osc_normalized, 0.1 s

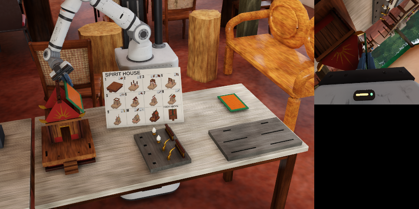R 379 -422 275, 86 32 -40, -3 81 58, 5. Base. Camera 1997 -364 1105, -83 20 -52, 24 97 -2

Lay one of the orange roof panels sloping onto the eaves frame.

[0.005, -0.021, -0.018, -0.001, 0.005, 0.014, 1.00, 0.000, 0.000, 0.000]
